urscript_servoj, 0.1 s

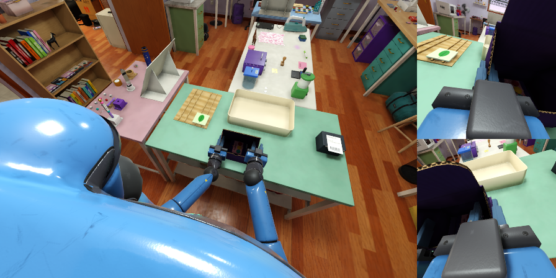R joints -33 -1 97 -44 -35 48, 582 6 149, 94 14 -32, 14 -99 -2, 27. L joints -13 -10 87 -112 -27 116, 563 196 108, 98 20 -4, 20 -98 2, 7. Torso joints 704. Base. Head 28 56. Camera 92 33 838, 49 26 -83, 47 -88 0
servoj([-0.5766, -0.0204, 1.6951, -0.7674, -0.6043, 0.8407]) # right
rq_move(183) # right
servoj([-0.2347, -0.1799, 1.5222, -1.9550, -0.4679, 2.0286]) # left
rq_move(237) # left
set_torso([0.704])
set_base([0.000, 0.000, 0.0000])
set_head([0.4857, 0.9795])

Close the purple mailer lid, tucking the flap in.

servoj([-0.6022, -0.0728, 1.7714, -0.7721, -0.6395, 0.8429]) # right
servoj([-0.2307, -0.1781, 1.5206, -1.9407, -0.4627, 2.0196]) # left
rq_move(242) # left
set_base([0.000, 0.000, 0.0002])
set_head([0.4835, 0.9801])
